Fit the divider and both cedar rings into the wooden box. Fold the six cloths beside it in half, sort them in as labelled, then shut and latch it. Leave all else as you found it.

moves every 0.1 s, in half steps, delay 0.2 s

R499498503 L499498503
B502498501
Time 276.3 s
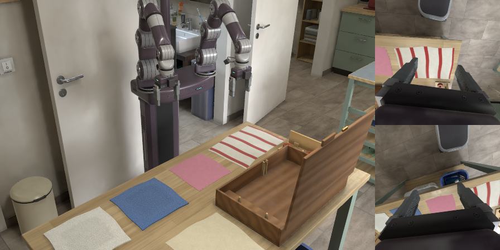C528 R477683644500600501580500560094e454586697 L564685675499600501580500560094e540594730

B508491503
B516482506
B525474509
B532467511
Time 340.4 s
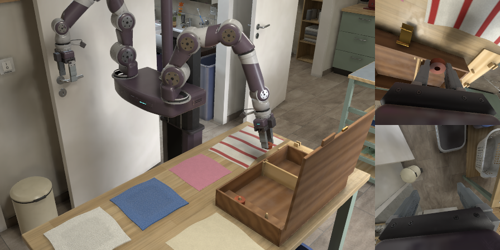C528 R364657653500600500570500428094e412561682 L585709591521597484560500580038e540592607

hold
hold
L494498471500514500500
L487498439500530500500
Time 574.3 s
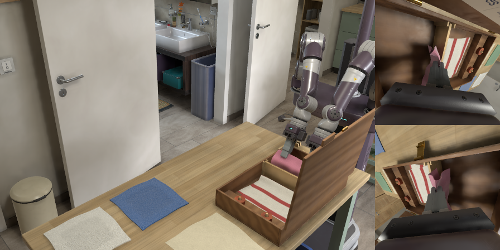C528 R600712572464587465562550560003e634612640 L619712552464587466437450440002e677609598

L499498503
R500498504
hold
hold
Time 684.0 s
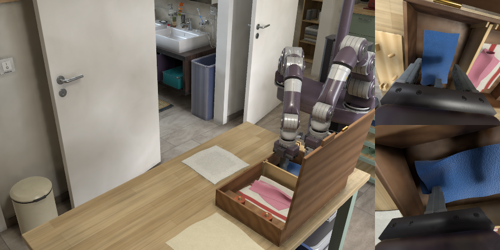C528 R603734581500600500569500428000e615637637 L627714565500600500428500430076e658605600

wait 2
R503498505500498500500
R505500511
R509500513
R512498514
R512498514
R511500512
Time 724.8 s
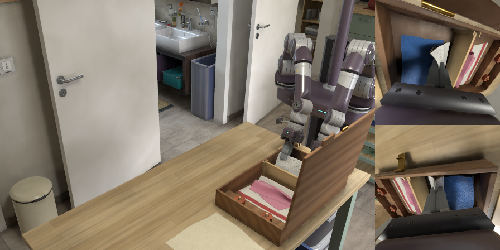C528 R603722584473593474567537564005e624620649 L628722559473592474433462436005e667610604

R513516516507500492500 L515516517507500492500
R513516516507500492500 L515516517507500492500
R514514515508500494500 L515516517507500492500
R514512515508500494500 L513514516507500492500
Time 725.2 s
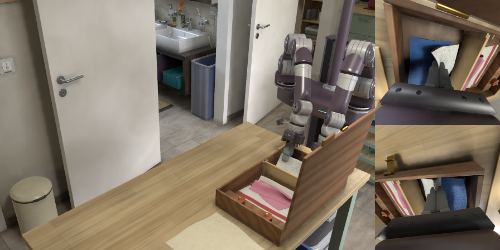C528 R606726587478595479569530566005e624621648 L631725562477595479431469434005e664609601

R513514516507500492500 L512514514505500493500
R512514514507500492500 L512514514506500495500
R511512512505498493500 L512514514508500494500
R507506510 L510508511
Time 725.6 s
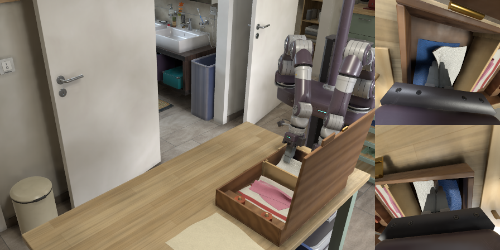C528 R609729590483597484570523567005e624622647 L633729565483597483430476433005e661610597

R504502507501500497500
Le490494489
hold
hold
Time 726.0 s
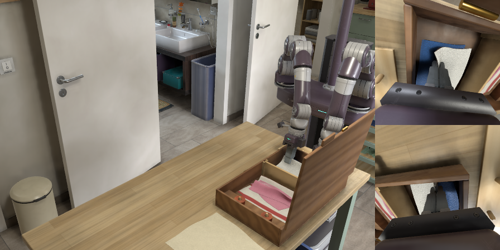C528 R610730591486598486570520568005e624622646 L634730566485598486430479432005e660610596

hold
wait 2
R500500504 L504500503
hold
L502500504
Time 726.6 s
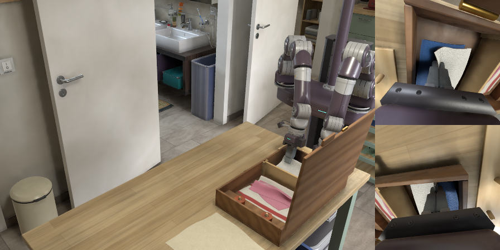C528 R610730591486598486570520568005e624622646 L634730566485598486430479432005e660610596

hold
hold
R501500502500500500510 L502500504500500500510
R502500504500500500504 L502500504500500500505
hold
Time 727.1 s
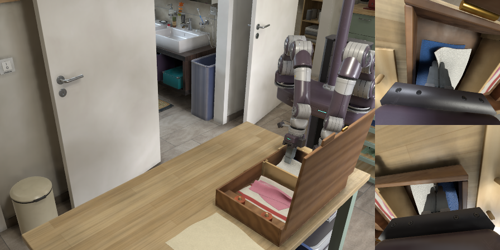C528 R610731591486598486570520568005e624622646 L634730566485598486430479432005e660610596

L502498504500500500497
hold
L502498504500500500504
hold
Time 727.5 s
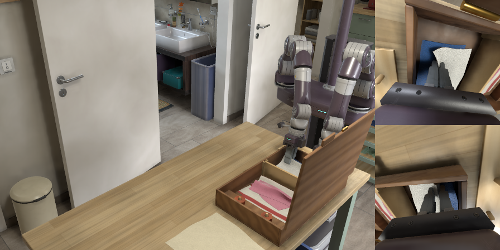C528 R611731591486598486570520568010e624622646 L635731566485598486430479432006e661610596

L501496502500500500497
hold
R499498503 L499498503497500499503
R499498503500500500510 L500500504497500499512
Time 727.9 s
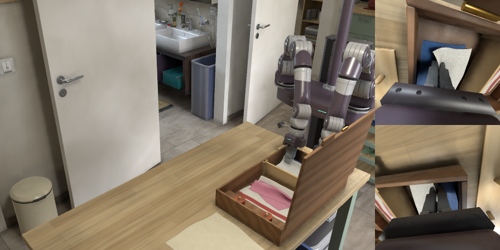C528 R611731591486598486570520568009e624622646 L635730566484598486430479432006e661610596

L500500504500500500500
L502498504
R502498504
R503496505502500499500 L502496504502500499500
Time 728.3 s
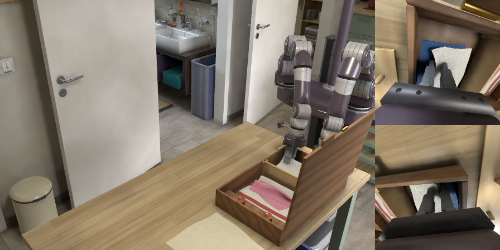C528 R610731591486598486570520568019e624622646 L635730566485598486430479432018e660610596

R506492508506500495500 L505492509506500495500
R508486512509500491500 L509488513509500491500
R509480513510500488500 L509480513511500490500
R507470510508500489500 L509472509509500491503
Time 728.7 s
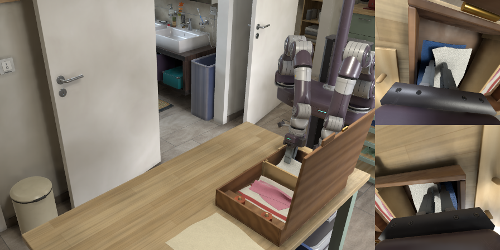C528 R611730592488599489571516569019e624621646 L636729567487599488429483432018e660608595

R505464506505500493500 L505464506505500493500
R501460502504500496500 L501462502502500495500
R498460501 L497460499503500496500
R495460498502500499517 L495460498504500498514
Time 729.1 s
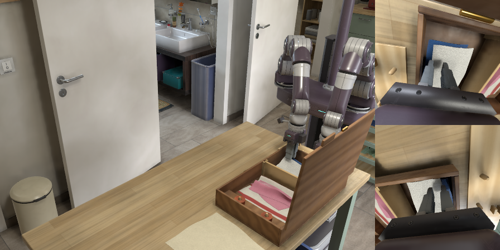C528 R613724593494600494572509569019e623618648 L637723568493600494428490431021e661604598

R492460497 L492458497500500500500
R489458496498500501524 L489458496498500501515
R487456497 L487456497498500501500
R487456497499500503516 L487456497497500504515
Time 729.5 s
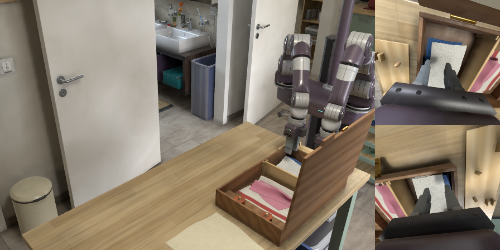C528 R611716592495600495572507569049e622614650 L636715567494600494428492431048e664599601

R489458496499500503500 L489456496
R492466497 L492466497498500501500
R496482500498500501500 L496482500
hold
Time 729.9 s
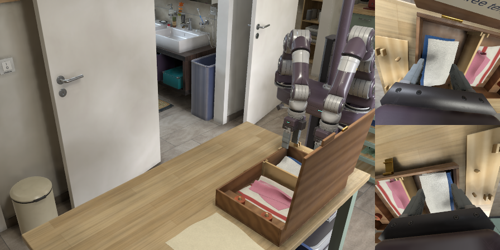C528 R609707591493600494572509569066e622610652 L633706566492599493429490431065e666595605

hold
hold
R477498512497500504496 L473498514497500504497
R451496523494500505493 L446496527495500507494
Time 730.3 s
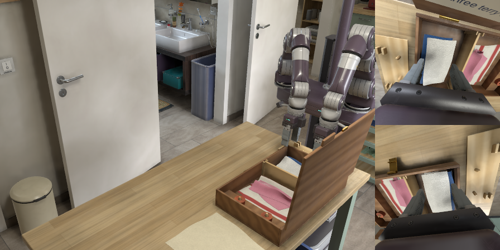C528 R608706591493600493571510569066e622610653 L633705566492599493429490431065e666595605

R438494527492500506500 L432494534493500508500
R438494527493500508497 L430494535492500506491
R438494527493500508500 L430496535495500507500
R436494528493502508500 L430496534495500507500
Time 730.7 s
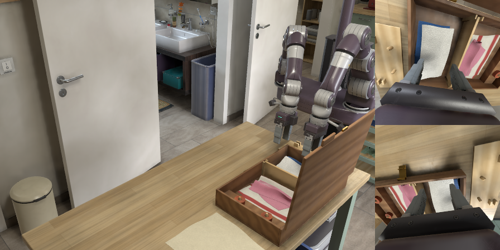C528 R597705595489599489571516569056e617607657 L620705571488599488429483431065e661596609

R430496531495500507500 L423496534493500508500
R424496532495500507495 L418496537494500510495
R419498534493500508500 L416498538494502510500
R422498533493500508500 L420498536495502507500
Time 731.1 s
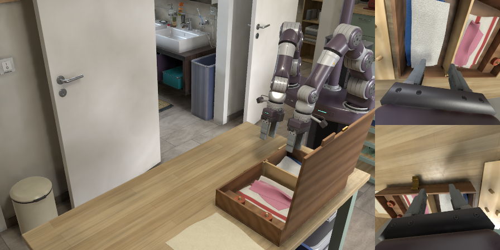C528 R582705601484597484570522568051e612605662 L604705578483597483430477432051e654598614

R453498522 L448498526
R484498508 L481496512499500503500
hold
R504498500
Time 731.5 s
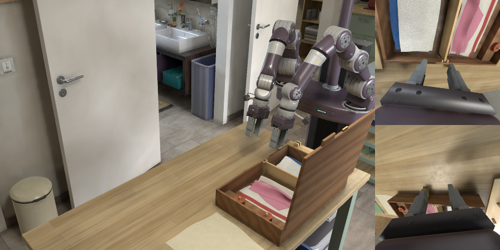C528 R571705605481596481569527567051e607605665 L593704583481596481431473433051e649600617

hold
hold
L500498500
hold
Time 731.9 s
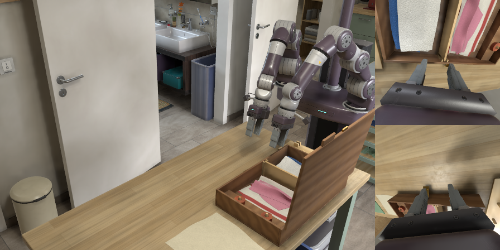C528 R571705605481596481569527567051e607605665 L593704583480596481431472433051e649600617

L502498499
hold
hold
hold
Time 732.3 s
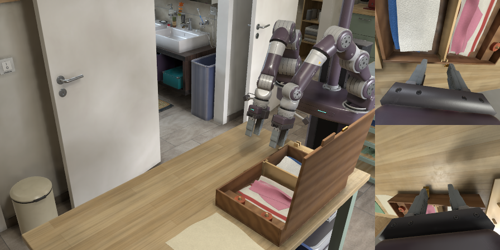C528 R571705605481596481569527567051e607605664 L593704583480596481431472433051e649600617

B500504500
B500515500
B501530500
B501545500
B501554500
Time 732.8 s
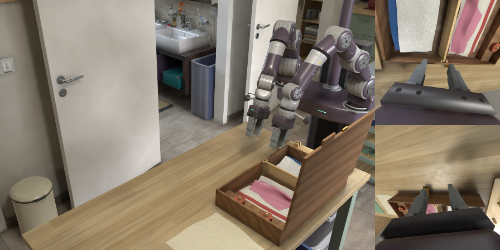C528 R573705604482596481569527567051e611605660 L595704581481596480431472433051e653600612

B501558501
B502555501
B501547500
B501534500
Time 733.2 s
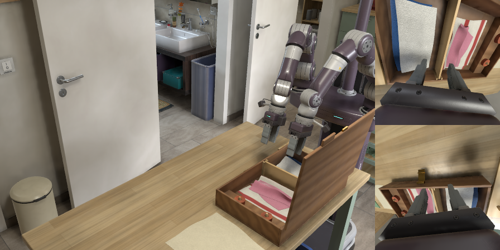C528 R590705585481596481569527567051e627605643 L612704562480596481431472433051e669600595

B500518500
hold
hold
hold
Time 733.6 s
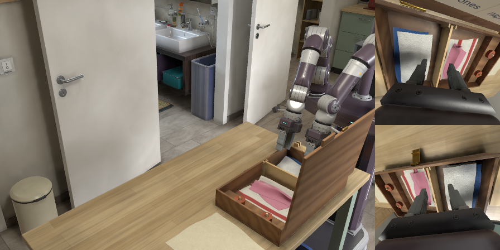C528 R598705576481596481569527567051e633605636 L620704553480596481431472433051e675600589

hold
hold
hold
hold
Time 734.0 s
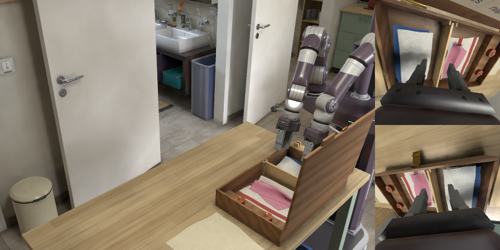C528 R597705577481596481569527567051e633605636 L619704554480596481431472433051e675600589

hold
hold
hold
R475504477498500501503 L476508474
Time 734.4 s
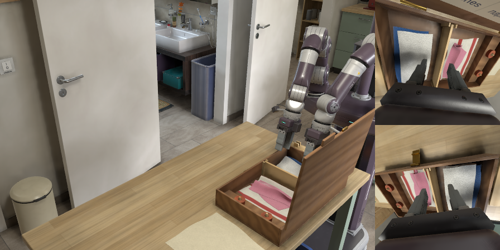C528 R597705577481596481569527567051e633605636 L619704554480596481431472433051e675600589

R445510454 L450520449498500501497
R430518441499500503500 L436528436
R429518440 L435526434
R433514442 L436522436497500504500
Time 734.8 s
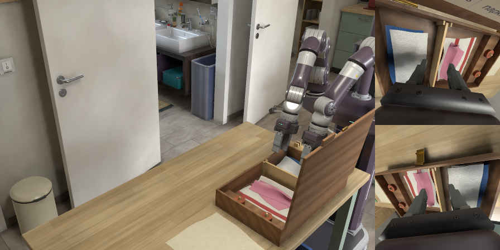C528 R590706571481596481569527567054e628612630 L613707548480596481431473433048e669608583

R438510448497502504500 L444520443
R462506470497502504503 L467512465
R486500489 L487502488
L500496500
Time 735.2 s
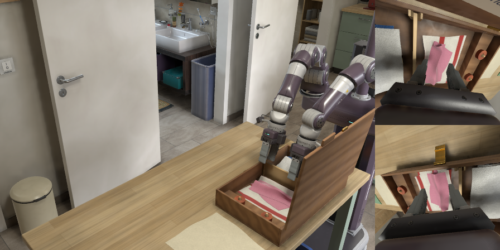C528 R576710559479596480569528567054e621623623 L600712535480596480431472433048e662621577

R504496503
hold
L500500500
hold
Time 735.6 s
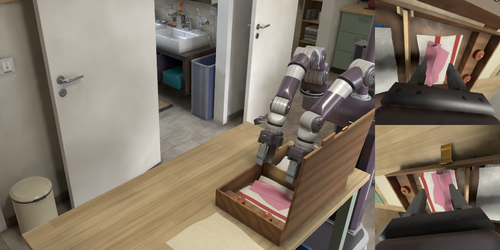C528 R576710558479596480569529566057e621623623 L599712534479596480431471434048e662621577

hold
hold
hold
hold
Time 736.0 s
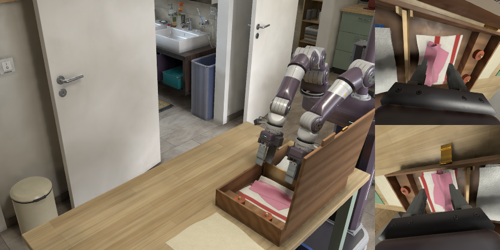C528 R576710558479596480569529566057e621623623 L599712534479596480431471434048e662621577

hold
R502498499
hold
hold
hold
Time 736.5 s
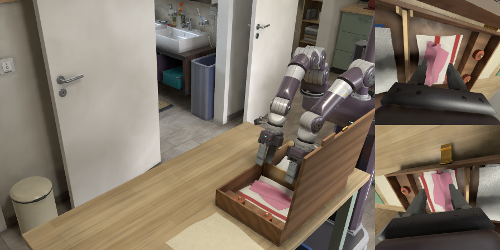C528 R576710558479596480569529566057e621623623 L599712534479596480431471434048e662621577

L503520496504500496503
L503544492509500491505
R501498502 L502556490512500487500
L500554491511500490500
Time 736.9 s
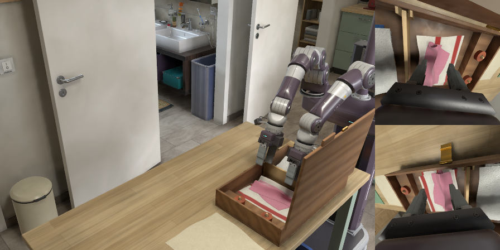C528 R576710558479596480569530566057e621623623 L599717533482597483430475433053e660626575

L501552493506500495500
L503548496
L502528499
hold
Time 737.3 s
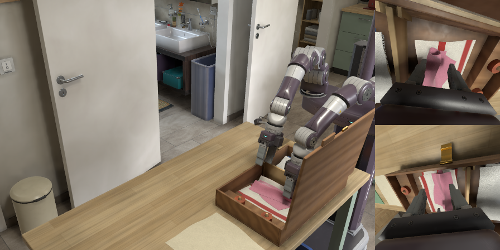C528 R576710558479596480569529566057e621623623 L599728531487599488429483432053e657638571

L501498502
hold
hold
L501500502
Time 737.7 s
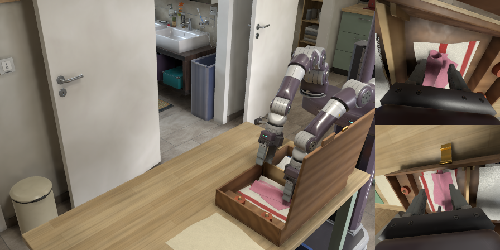C528 R576710558479596480569529566057e621623623 L599730531487598488429482432053e657639571

L501504502
L503506501
L503506501
L503504501
L501504502
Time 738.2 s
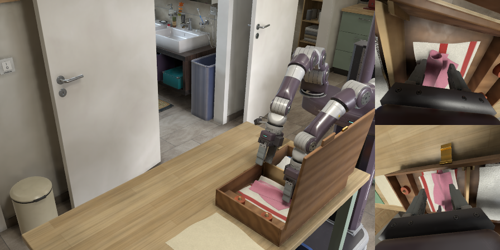C528 R576710558479596480569529566057e621623623 L599731531487598488429482432053e657640571

L501506502
L502506504
L504504503
L503504501
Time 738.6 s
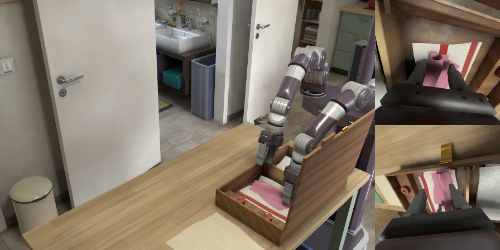C528 R576710558479596480569529566057e621623623 L599733531487598488429482432053e657641571

L501506502
L501498502
hold
hold
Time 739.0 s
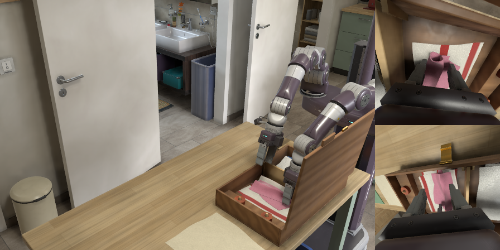C528 R576710558479596480569529566057e621623623 L599733531487598488429482432053e657641571

hold
hold
hold
L503498501500500500492
L504498503
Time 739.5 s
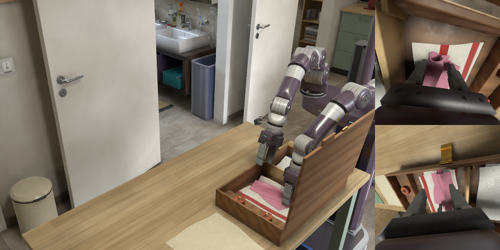C528 R576710558479596480569529566057e621623623 L599733531487598488429482432053e657641571

L505498506500500500493
L506500508
L508500507500500500492
L509500509
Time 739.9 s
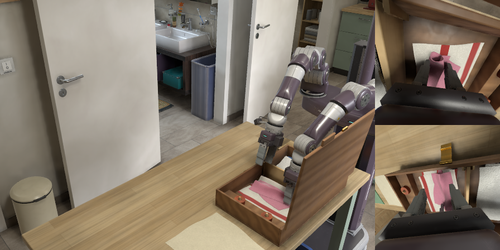C528 R576710558479596480569529566057e621623623 L599734532487598488429483432038e657641571

L509500509500500500493
L508500507
L508498507500500500492
L509500509
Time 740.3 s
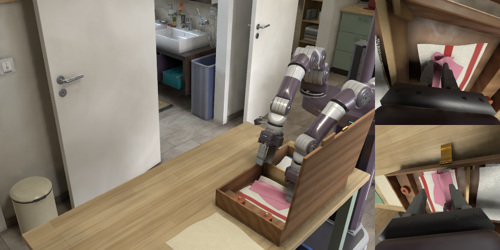C528 R576710558479596480569529566057e621623623 L601734533487598488429482432023e657639572

L509500509500500500494
L508500507
L508502507500500500495
L508502507500500500495
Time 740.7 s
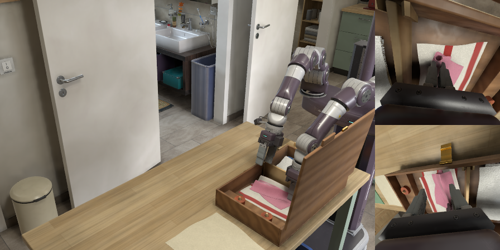C528 R576710558479596480569529566057e621623623 L602734534487598488429482432009e657637572

L508500507
L505500506
hold
hold
